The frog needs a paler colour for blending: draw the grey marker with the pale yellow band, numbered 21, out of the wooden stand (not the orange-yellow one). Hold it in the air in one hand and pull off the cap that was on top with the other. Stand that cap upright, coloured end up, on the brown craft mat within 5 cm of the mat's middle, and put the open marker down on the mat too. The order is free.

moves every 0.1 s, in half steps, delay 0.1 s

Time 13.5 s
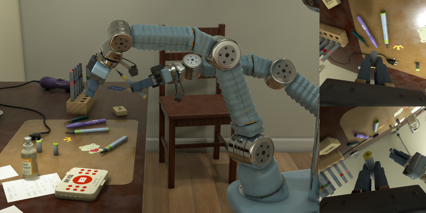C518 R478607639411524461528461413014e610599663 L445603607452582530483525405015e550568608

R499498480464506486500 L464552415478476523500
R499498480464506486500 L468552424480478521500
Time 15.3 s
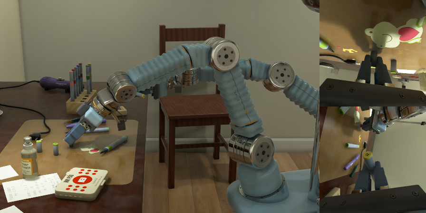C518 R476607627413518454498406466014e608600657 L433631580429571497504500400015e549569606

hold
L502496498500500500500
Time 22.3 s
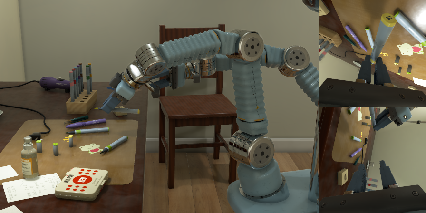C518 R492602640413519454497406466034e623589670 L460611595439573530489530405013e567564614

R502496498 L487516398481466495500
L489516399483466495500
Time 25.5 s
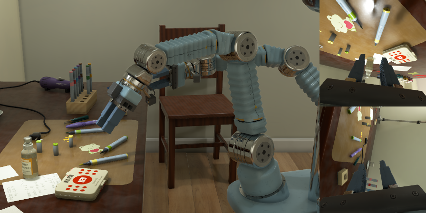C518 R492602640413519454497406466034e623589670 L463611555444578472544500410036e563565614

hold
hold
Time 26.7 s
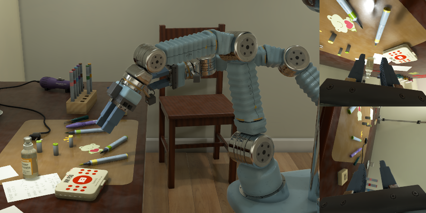C518 R492602640413519454497406466034e623589670 L462611555444578472544500410036e563565614

hold
hold
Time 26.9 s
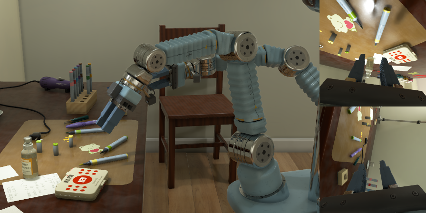C518 R492602640413519454497406466034e623589670 L462611555444578472544500410036e563565614

done
